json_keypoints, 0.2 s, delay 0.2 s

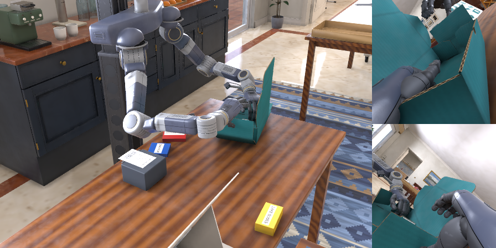R 527 -246 905, 24 70 -67, 13 66 74, 70, tips 15 3 124, 21 88 125, 4 88 125, -12 89 122, -28 91 109. L 541 -2 765, 18 -48 -86, -39 77 -51, 0, tips 60 -93 84, 23 -58 116, 5 -65 122, -12 -57 116, -31 -56 103. Base. Camera 820 -1570 1596, -31 82 -48, 94 34 -3
{"right": {"points": [498.6, -329.9, 985.5, 521.5, -275.9, 871.5, 533.3, -216.0, 938.1], "thumb": [15.1, 3.0, 124.4], "index": [20.9, 88.2, 125.4], "middle": [4.0, 88.3, 125.2], "ring": [-12.3, 88.6, 121.6], "little": [-28.1, 90.8, 108.6]}, "left": {"points": [519.2, 54.9, 868.4, 537.2, 5.2, 760.2, 545.1, -10.1, 770.4], "thumb": [60.0, -93.4, 83.9], "index": [22.6, -58.1, 115.9], "middle": [5.4, -64.8, 122.0], "ring": [-11.8, -57.1, 116.5], "little": [-31.5, -55.7, 103.3]}, "base": [0.0, 0.0, 0.000]}

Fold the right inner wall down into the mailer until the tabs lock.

{"right": {"points": [505.5, -391.3, 938.7, 526.3, -325.9, 830.8, 530.7, -271.8, 900.8], "thumb": [14.7, 4.6, 124.4], "index": [20.9, 87.8, 125.3], "middle": [4.1, 88.5, 125.2], "ring": [-12.3, 89.3, 121.5], "little": [-28.1, 90.6, 108.7]}, "left": {"points": [521.4, 51.9, 853.2, 535.0, 3.3, 743.9, 543.0, -12.2, 753.6], "thumb": [59.9, -93.3, 84.0], "index": [22.6, -57.5, 115.8], "middle": [5.2, -60.2, 122.5], "ring": [-11.8, -55.7, 116.7], "little": [-31.5, -56.2, 103.2]}, "base": [-0.1, 0.0, 0.000]}
